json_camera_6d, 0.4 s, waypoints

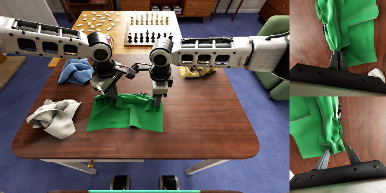R 49 1 531, 0 58 81, 0 -81 58, 52. L -123 -9 523, 0 58 81, -47 72 -52, 4. Base. Head 0 54. Camera 1261, 0 -58 -81
{"right": {"position": [0.049, 0.001, 0.531], "rotation": [-1.000, 0.004, 0.003, -0.002, -0.812, 0.584], "gripper": 0.052}, "left": {"position": [-0.123, -0.009, 0.523], "rotation": [0.884, 0.379, -0.273, -0.467, 0.719, -0.515], "gripper": 0.004}, "base": [0.000, 0.000, 0.000], "head": [0.000, 0.950]}

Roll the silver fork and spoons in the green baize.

{"right": {"position": [0.049, 0.010, 0.543], "rotation": [-1.000, 0.004, 0.001, -0.002, -0.809, 0.588], "gripper": 0.052}, "left": {"position": [-0.123, -0.009, 0.523], "rotation": [0.887, 0.373, -0.272, -0.462, 0.720, -0.517], "gripper": 0.004}, "base": [0.000, 0.000, 0.000], "head": [0.002, 0.952]}
